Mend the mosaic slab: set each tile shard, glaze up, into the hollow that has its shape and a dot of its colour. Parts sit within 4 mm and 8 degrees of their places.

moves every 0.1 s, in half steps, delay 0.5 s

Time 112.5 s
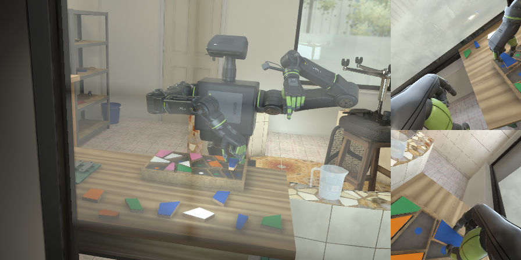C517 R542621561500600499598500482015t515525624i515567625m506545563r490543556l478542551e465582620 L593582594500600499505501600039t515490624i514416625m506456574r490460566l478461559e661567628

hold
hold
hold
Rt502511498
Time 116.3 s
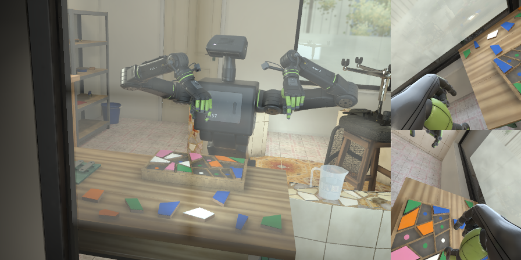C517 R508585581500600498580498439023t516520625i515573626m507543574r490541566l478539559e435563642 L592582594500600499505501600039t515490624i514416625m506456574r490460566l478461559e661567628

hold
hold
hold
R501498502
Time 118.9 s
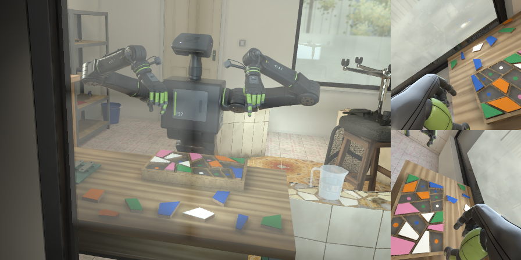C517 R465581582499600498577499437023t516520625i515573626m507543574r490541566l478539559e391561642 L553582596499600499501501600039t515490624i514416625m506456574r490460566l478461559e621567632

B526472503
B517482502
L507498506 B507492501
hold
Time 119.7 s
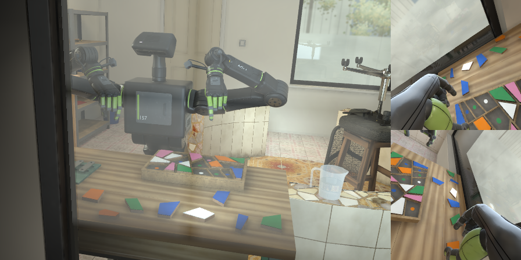C517 R430582559500600498579499439023t516520625i515573626m507543574r490541566l478539559e356561617 L517581575501600499498501600039t515490624i514416625m506456574r490460566l478461559e586567614

hold
hold
hold
L491504493498506501500t500496500i500504500
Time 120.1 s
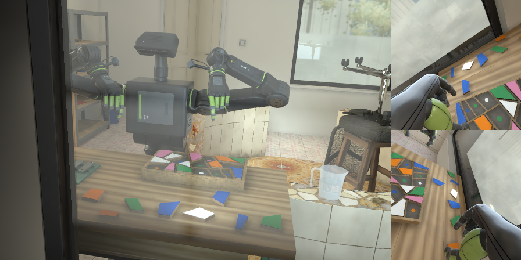C517 R432581560500600498579499439023t516520625i515573626m507543574r490541566l478539559e356561617 L519582576500600499498501600039t515490624i514416625m506456574r490460566l478461559e585567614

L476514477498514501500t500497500i501503500m500500499r500500499l501500500
L457528456500524500500t500496500i500504500m500500501r500499500
L440538440500532500500t500497500i500503500m500500499r500500499
L429546429500540500500t500499500i500501500m500500501r500500501
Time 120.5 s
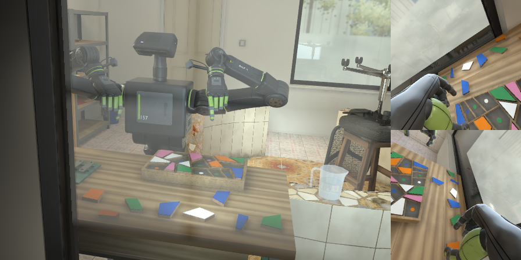C517 R431582559500600498579499439023t516520625i515573626m507543574r490541566l478539559e356561617 L519582576500600499498501600039t515490624i514416625m506456574r490460566l478461559e585567614

L425550422499544503500t500498500i500503500m500500499r500500499
L424554420499544503500t501500500i500499500m500500501r500500501e466508451
L422554421498544501500t500501500
L423554423498542501500t500501500
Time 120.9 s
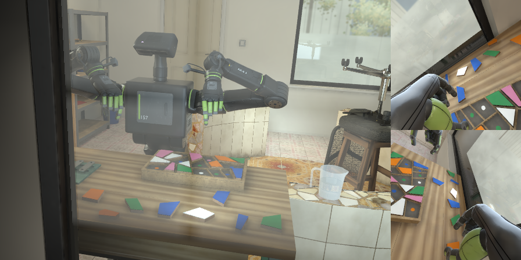C517 R431581560500600498579499439023t516520625i515573626m507543574r490541566l478539559e356561617 L512586569500600499511501599034t515487624i515420625m506457574r490460566l479461559e584568611

L425556422498542501500
L425558422498544501500
L425558422498544501500
L425558422499542503500e424528443
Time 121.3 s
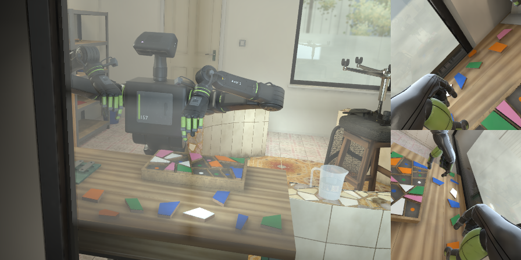C517 R431581559500600498579499439023t516520625i515573626m507543574r490541566l478539559e356561617 L497597551500600500541500591032t515486624i515421626m506457574r490460566l479461559e578569601

L427560423497542503500e417530446
L431562428496540501500
L435562433498536501500
L447556446498530501500
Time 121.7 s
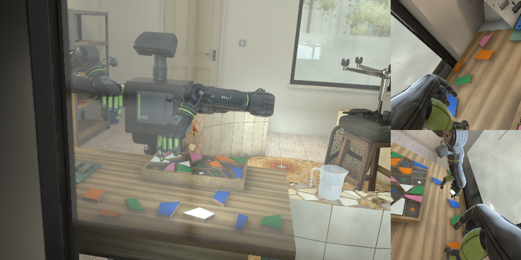C517 R431581559500600498579499439023t516520625i515573626m507543574r490541566l478539559e356561617 L481610534500600500568500573033t515486624i515420625m506456575r490460566l479461559e566573588

L459552460498524501500
L476538477498514501500
L487526490498506501500
L497510497
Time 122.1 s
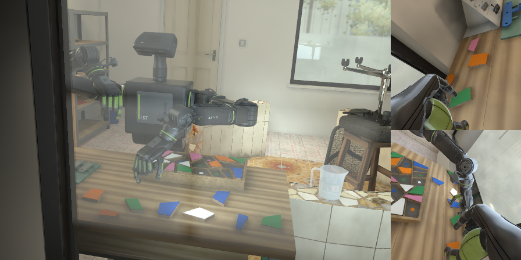C517 R431581559500600498579499439023t516520625i515573626m507543574r490541566l478539559e356561617 L466623517500600499587500550033t515486624i515420625m506456575r490460566l479461559e549580576

hold
L501498502
hold
L501500502t500495500i500505500
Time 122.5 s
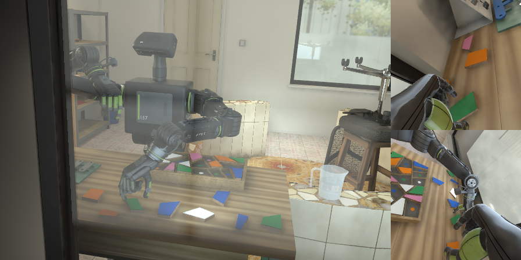C517 R431581559500600498579499439023t516520625i515573626m507543574r490541566l478539559e356561617 L459633509500600499593500537033t515486624i515420625m506456575r490460566l479461559e534588571

L500510500
L500522500t500495500i500505500
L498518501t500496500i500506500
Lt500496500i500506500
Lt500496500i500506500
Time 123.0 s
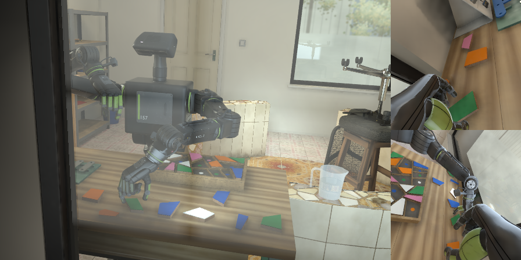C517 R431581560500600498579499439023t516520625i515573626m507543574r490541566l478539559e356561617 L459635509500600499593501537033t515486624i515420625m506456575r490460566l479461559e533589571

Lt500496500i500506500
Lt500501500i500502500
Lt500496499i501505499m500500499r500500499
Lt500491498i501509497m500500497r500500497l500500498
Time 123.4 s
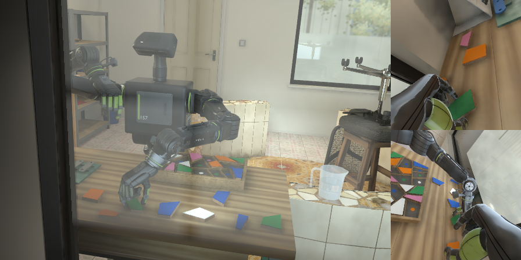C517 R431581560500600498579499439023t516520625i515573626m507543574r490541566l478539559e356561617 L458638508500600499593501537025t515481624i515426626m506456575r490460566l479461559e532591571

Lt501487498i502511497
Lt501488498m500500497r500500497l501500497
L501494504t501488498i501511498m500500497r500500497
L505480507m500500497r500500497l501500498
L513466510500502500500m500500497r500500497l500500498
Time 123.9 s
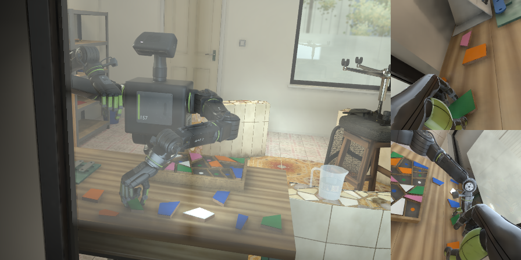C517 R431581560500600498579499439023t516520625i515573626m507543574r490541566l478539559e356561617 L458638508500600499593501537021t515480625i515430626m506457574r490460566l479461559e532591571

L534452527e545476511
L559446546500504500500m500500497r500500497l500500498e574474520
L581448561500504500500e597476535
L592458572501506502500m500500497r500499497l500499498e603486544
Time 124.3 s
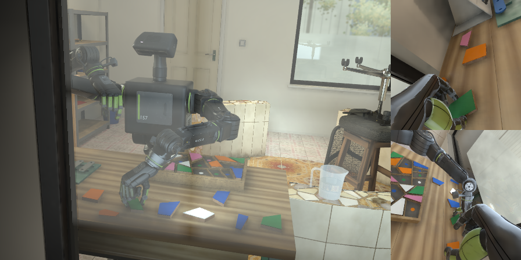C517 R431581560500600498579499439023t516520625i515573626m507543574r490541566l478539559e356561617 L458638508500600499593501537019t515478624i516431625m507456571r490460563l479461556e532591571

L596470576e603490555
L598476576502506499500m500499497l500499498
L598482576502506499500
L596484576500506500500r499499499l500499499
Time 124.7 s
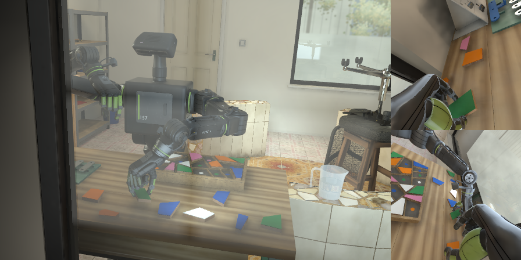C517 R431582559500600498579499439023t516520625i515573626m507543574r490541566l478539559e356561617 L463631512500600498593501536019t515478624i515431625m507456568r490460560l479460554e542586573

L597492578502506499500
L598494576502506499500
L595500575502506499500r500498499
L589504570502506499500
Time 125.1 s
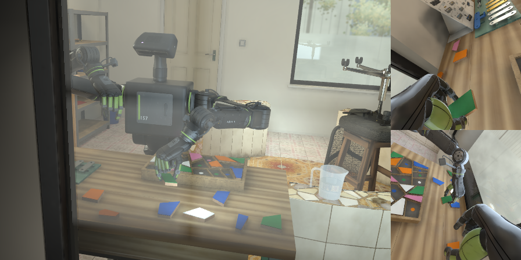C517 R431582560500600498579499439023t516520625i515573626m507543574r490541566l478539559e356561617 L485623529499600498595501532019t515478624i515431625m507456564r491459557l479459552e564584585

L577510560
L559514548502504499500
L538516532
L521514520
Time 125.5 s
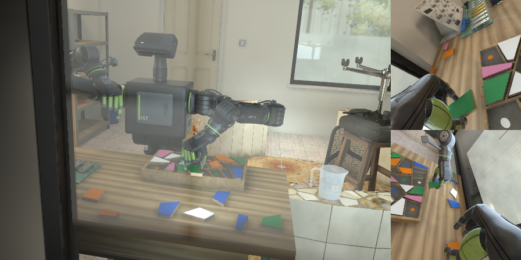C517 R431581560500600498579499439023t516520625i515573626m507543574r490541566l478539559e356561617 L506621545499600498596502528020t515478624i515431625m507455563r490459556l478458551e582585603

L507508508
hold
L499498503
hold
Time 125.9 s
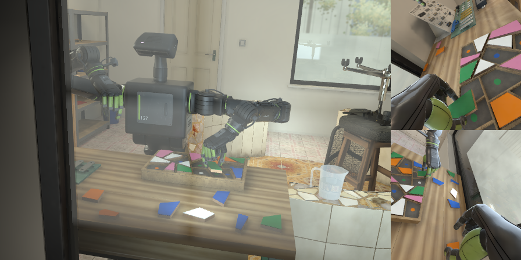C517 R431581560500600498579499439023t516520625i515573626m507543574r490541566l478539559e356561617 L523623558499600498597501525020t515478624i515431625m507455563r490457556l478458551e591586621

hold
hold
L497504503t501492498i502508498
L497510503t500494499i501506499
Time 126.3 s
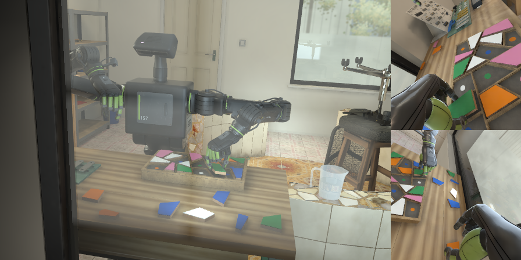C517 R431581559500600498579499439023t516520625i515573626m507543574r490541566l478539559e356561617 L526626560499600499597501524020t515478624i515431625m507455563r490457556l478458551e592586624

L497512503t500495499i501505499m500500502r500501501l500500501
L498508501t500496499i500504499m500500503r500501503l501501502
L498504501t500497499i500503499m500501504r500501504l501501503
Lt500497500m500501504r500501504l501501503
Lt500497500i500502500m500501504r500501503l500501503
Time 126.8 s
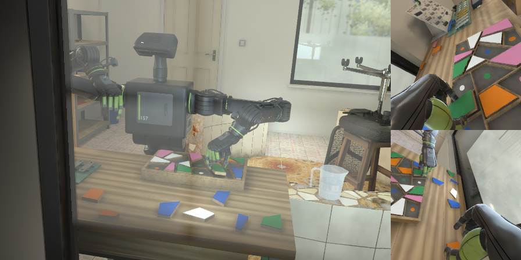C517 R431581560500600498579499439023t516520625i515573626m507543574r490541566l478539559e356561617 L525627560499600499597501524020t515478624i515431625m507455563r490457556l478458551e592587625

Lt500498500r500501502
L499496503m500500502r500500502l500501502
Lm500500502r500500502
L499496503
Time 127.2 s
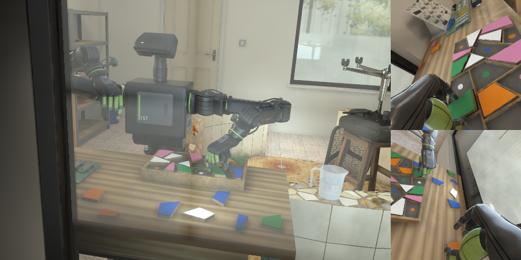C517 R431581560500600498579499439023t516520625i515573626m507543574r490541566l478539559e356561617 L525629560499600499597501525021t515479624i515431625m507456566r490458559l479459553e592587625

Ll501500501
L497496503m500500501
Lr500500501
L499496503
hold
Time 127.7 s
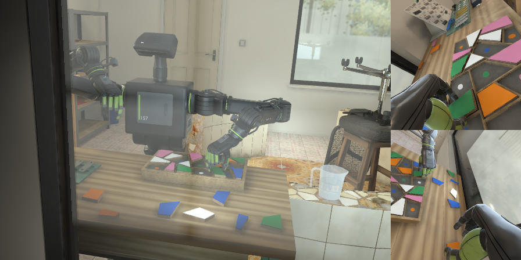C517 R431581560500600498579499439023t516520625i515573626m507543574r490541566l478539559e356561617 L525629560499600499597501524021t515479624i515430626m507457571r490459563l479461557e592587625

R497490503 Lt500499500i500501500
R493478505499502498500 L499496503t500499500i500499500
R479464508499510498500 L499486503t500502500i500498500
R457458517500522500500 L496472501t500505500i500496500
R437466525500532500500 L471464492499504498500t500511500i500489500m500500501
R420486531500540500500e455490560 L431464477499506498500t500514500i500484500m500500502r500500501l500500501e474490433
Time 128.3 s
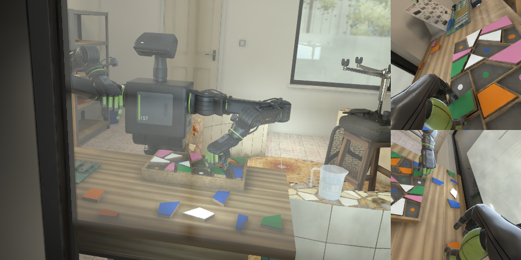C517 R431581560500600498579499439023t516520625i515573626m507543574r490541566l478539559e356561617 L525629561499600499597501524021t515479624i515430626m507457571r490459564l479461557e592587625

R421510528500540500500 L394470464500508500500l500500502e454486402
R440530521500530500500 L369478454500510500500t500506500m499499502r500500502
R465538514502518499500 L363490452500512500500r500501501
R484530508 L367496455500512500500r500501501
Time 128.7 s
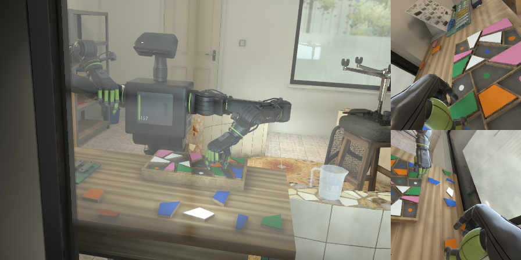C517 R427575561500600498574498433023t516520625i515573626m507543574r490541566l478539559e354559620 L525626560499600499597501524023t515481624i515428626m507457571r490459564l479461557e592587624

R495518504501502502500 L375502459498510501500
R501506504 L376504458498510501500e402494420
L376508458498510501500e392496426
L378510457498510501500e388498438
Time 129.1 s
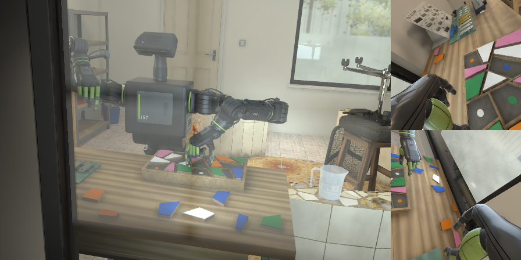C517 R412577566500600498553498416023t516520625i515573626m507543574r490541566l478539559e345559632 L505620553500600499598500519044t515494624i515413626m507457573r490459565l479461559e583584605

L376516458498510501500e384504449
L378518457498510501500e371510456
L380518456499510503500e367510468
L383528459499510503500
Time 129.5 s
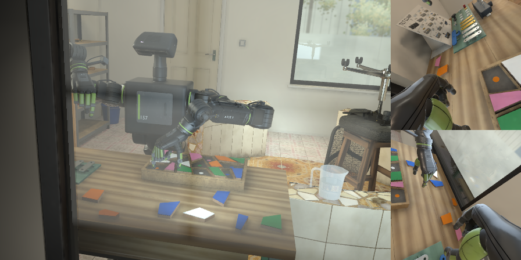C517 R410581567500600499550499414023t516520625i515573626m507543574r490541566l478539559e343562634 L477620543500600499599500510045t515495624i515412626m506456574r490460566l479461559e563584584

L396530463498508501500
L415534469498506501500
L442532477496504501500
L470528488
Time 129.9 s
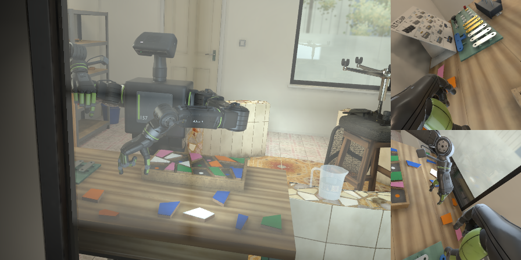C517 R409581567500600498550499414023t516520625i515573626m507543574r490541566l478539559e343561634 L451623533500600499600500502045t515495625i515412626m506456574r490460566l479461559e537584572

L491520493
L500508496
hold
hold
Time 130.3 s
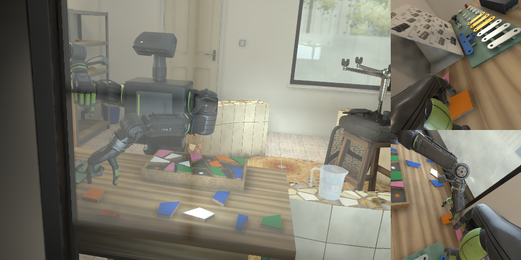C517 R409581567500600499550499414023t516520625i515573626m507543574r490541566l478539559e343561634 L428630525500600500600500496045t515495625i515412626m506456574r490460566l479461559e508587570

L501498504500502500500
hold
hold
hold
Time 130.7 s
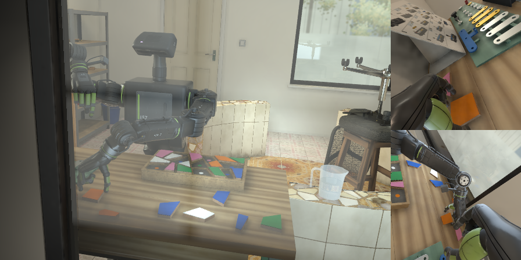C517 R409581567500600498550499414023t516520625i515573626m507543574r490541566l478539559e343561634 L423634522500600498600500495045t515495625i515412626m506456574r490460566l479461559e501589571

L504498500
R505498502 L506498500
R507498502 L507498502
hold
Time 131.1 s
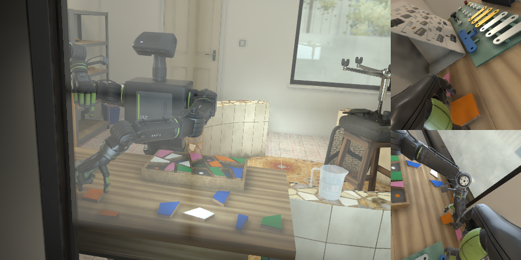C517 R409581567500600498550499414023t516520625i515573626m507543574r490541566l478539559e343561634 L423635523500600498600500494045t515495625i515412626m506456574r490460566l479461559e500590571

hold
hold
L499512503501498502500t500497500i500501500
L499522503t500496500i500502500
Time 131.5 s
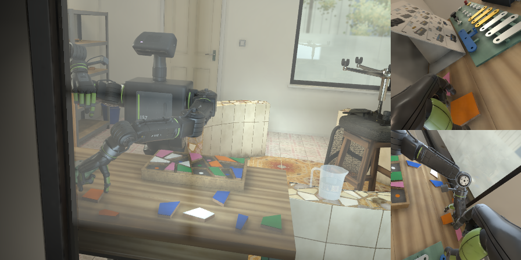C517 R410581567500600498550499414023t516520625i515573626m507543574r490541566l478539559e343561634 L423635522500600498600500494045t515495625i515412626m506456574r490460566l479461559e501590571

L501518502t500496500
Lt500496500i500503500
L501498504t500497500
Lt500497500i500503500
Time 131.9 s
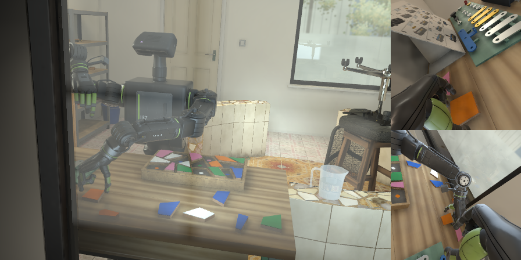C517 R410581567500600498550499414023t516520625i515573626m507543574r490541566l478539559e343561633 L424635522500600498600500495045t515494625i515412626m506456574r490460566l479461559e501590571

Lt500497500i500503500
Lt500497500i500503500
Lt500497500i500503500
Lt500497500i500504500
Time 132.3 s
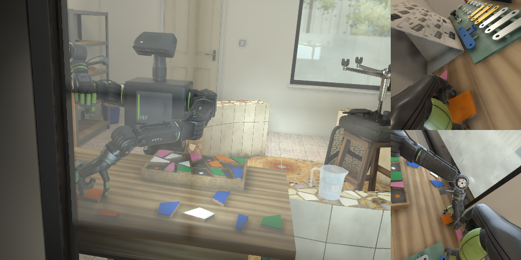C517 R410581567500600498550499414023t516520625i515573626m507543574r490541566l478539559e343561633 L423638522499600499600501495040t515490625i515414626m506456574r490460566l479461559e501592571

Lt500496500i500505500
Li500505500
Li500503499
L503496503t501493499i501507499m500500498r500500498l500500498
L507484506500494500500t501488498i501511498m501500497r500500497
L515470511500488500500l501500497e538482494
L528462523500476500500t500488498i501513498m500500497r500500497e571470490
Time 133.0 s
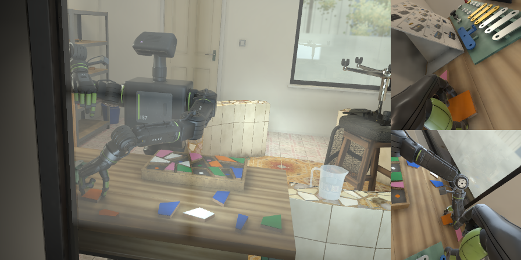C517 R410581567500600498550499414023t516520625i515573626m507543574r490541566l478539559e343561633 L423638522499600499600501495033t515486625i515420626m506456574r490460566l479461559e501592571

L540460538500464500500m500500497r500500497l501499498
L551462549500454500500m500500497l500500498
L561464558500446500500m500500497r500500497l500500498
R501498502 L567470566503438501500
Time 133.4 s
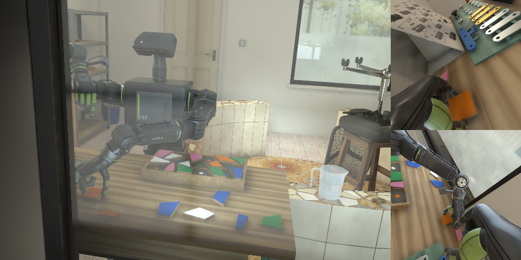C517 R410581567500600498550499414023t516520625i515573626m507543574r490541566l478539559e343561633 L424637523499600499600501498030t515484624i515421625m506456572r490460564l479461558e502591571

L566476571503436501500m500500497r500500497l500499498e585456521
L566480571503436501500e567478519
L571480573502428499500m500500497r499499498l500499498e557480519
L580484578502422499500e541478518
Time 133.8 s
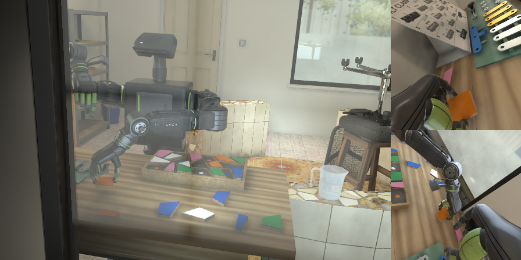C517 R410581567500600498550499414023t516520625i515573626m507543574r490541566l478539559e343562633 L433629531500600498596501526030t515484624i515422625m506456568r491460561l479460555e521583569

L582486580500420500500e525472516
L579492577500424500500m500499498r500499499l500499499e511474511
L569500568501434497500
L555508554503446497500e487480501
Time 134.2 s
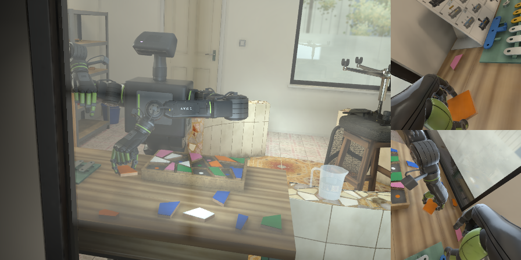C517 R410581567500600498550499414023t516520625i515573626m507543574r490541566l478539559e343561633 L445625544499600498578502562030t515484624i515422625m506456566r491460558l479460553e540574574

L535514536503464497500r500498499e484484498
L519516522501480497500e488492496
L509510512e492502497
Le497500499
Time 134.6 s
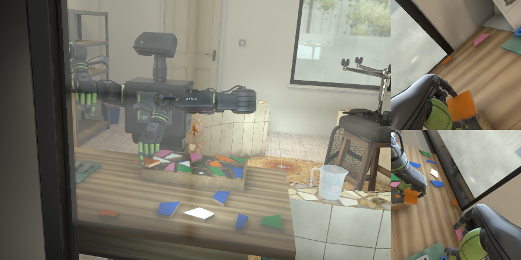C517 R410581567500600498550499414023t516520625i515573626m507543574r490541566l478539559e343561633 L463622562498600497526503596031t515484624i515422625m506455563r490459557l478459552e547569577

hold
L501498502
hold
hold
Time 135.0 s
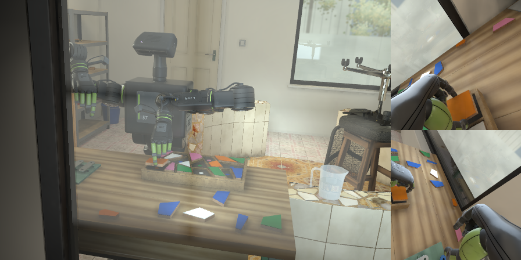C517 R410581567500600498550499414023t516520625i515573626m507543574r490541566l478539559e343561633 L470625569499600498504502600031t515484624i515422625m506455562r490457556l478458551e545566577

hold
L499500503
L499500503500498500500
hold
L501498502500500500500
hold
Lt501491499i501509499
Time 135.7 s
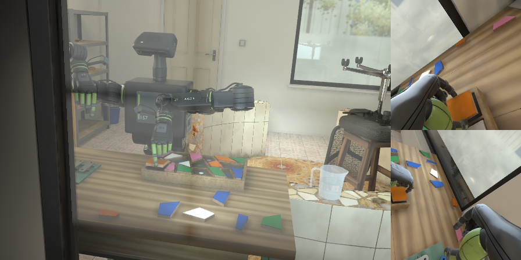C517 R410581567500600498550499414023t516520625i515573626m507543574r490541566l478539559e343561633 L470626569500600498504502600031t515484624i515422625m506455562r490457556l478458551e545566577

L501502502500502500500t501493500i501507500m500500501
L501504502t501494500i501506500m500500502r500500501l500500501
L503504503500502500500t500495500i501505500m500501503r500501502
Lm500501503r500501503l501501502
Lt500496499i500504499m500501503r500501503l501501502
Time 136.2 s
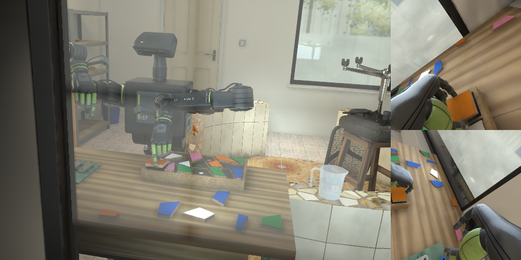C517 R410581567500600498550499414023t516520625i515573626m507543574r490541566l478539559e343561633 L470626569500600498503502600031t515484624i515422625m506455562r490457556l478458551e544566577

L501498502m500500503r500501503l501501503
Li500503500m500500503
Lt500496500r500500502l500501502
Lt500498500i500502500l500500501
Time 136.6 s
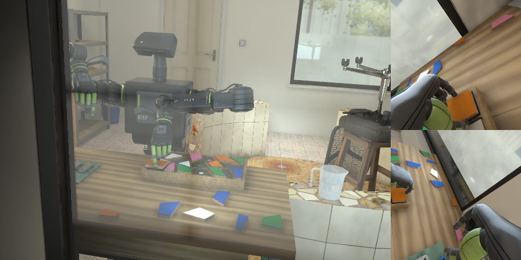C517 R410581567500600498550499414023t516520625i515573626m507543574r490541566l478539559e343561633 L470627569500600498504502600031t515485625i515421626m506456565r490458557l478458552e544567577

L501498502501500502500t500501500i500501499m500500499r500500499l500500499
Lt500502500i500499500m500500498
Lt500504500i500496500
L503490501
